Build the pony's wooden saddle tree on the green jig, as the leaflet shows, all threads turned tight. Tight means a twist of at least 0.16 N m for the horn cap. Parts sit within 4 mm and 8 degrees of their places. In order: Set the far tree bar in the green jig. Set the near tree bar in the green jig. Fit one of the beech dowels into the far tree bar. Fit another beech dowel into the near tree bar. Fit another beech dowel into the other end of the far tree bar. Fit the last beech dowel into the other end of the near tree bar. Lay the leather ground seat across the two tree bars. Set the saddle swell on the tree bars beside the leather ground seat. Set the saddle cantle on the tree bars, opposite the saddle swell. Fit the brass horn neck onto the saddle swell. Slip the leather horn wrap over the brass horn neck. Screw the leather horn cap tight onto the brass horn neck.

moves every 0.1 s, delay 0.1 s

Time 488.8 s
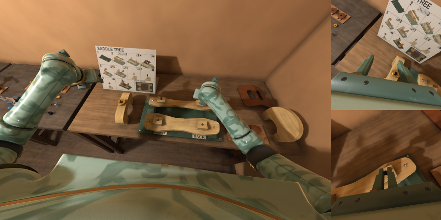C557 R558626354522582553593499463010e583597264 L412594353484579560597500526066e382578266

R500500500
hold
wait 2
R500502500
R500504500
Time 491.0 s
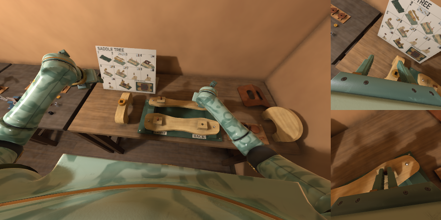C556 R558633354522581554593499463010e583597264 L412594354484579560597500526066e383578266

hold
R500506499499500500500
R500501499500500500516
R500499499
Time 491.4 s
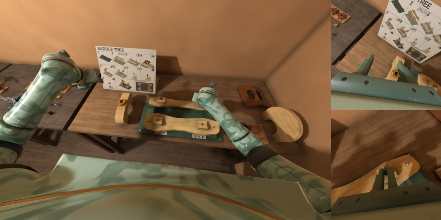C556 R558633354523581554593499463010e583597263 L412594353484579560597500526066e382578266

hold
hold
hold
hold
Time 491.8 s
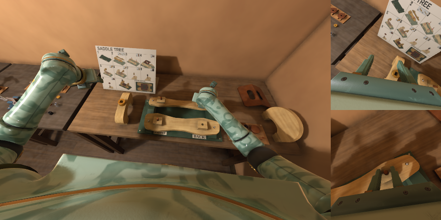C557 R558633354522581554593499463026e584597263 L412593353484579560597500526066e382578266

R501490500
R504480497500501500500
R517476490500505500500
R533480481500509500500e510505484
